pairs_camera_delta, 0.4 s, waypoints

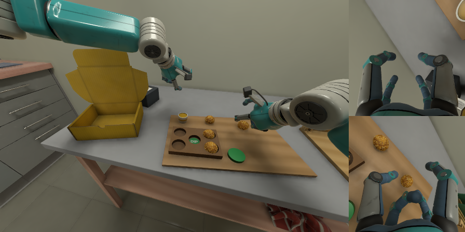R 254 12 406, 0 14 99, 100 1 0, 52, tips 0 -33 123, 56 0 123, 0 33 123, 17 0 79. L 21 -155 490, 36 18 92, 3 98 -20, 64, tips 0 39 123, 38 0 123, 0 -38 123, -38 0 123. Base. Head 17 35. Camera 320, 0 -81 -58

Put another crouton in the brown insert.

R: position x=+16 y=-6 z=+9 rotation rx=+0.1 ry=+0.5 rz=+0.2 grip=+1 thumb thumb_x=+0 thumb_y=-1 thumb_z=+0 index index_x=-1 index_y=+0 index_z=+0 middle middle_x=+0 middle_y=+0 middle_z=+0 ring ring_x=+0 ring_y=+0 ring_z=+0 | L: position x=+0 y=+0 z=+0 rotation rx=+0.8 ry=+0.3 rz=+0.1 grip=+1 thumb thumb_x=+0 thumb_y=+0 thumb_z=+0 index index_x=+1 index_y=+0 index_z=+0 middle middle_x=+0 middle_y=-1 middle_z=+0 ring ring_x=-1 ring_y=+0 ring_z=+0 | base forward=-1 left=+0 turn_left=+0.0 | head pan=-0.7 tilt=+0.0
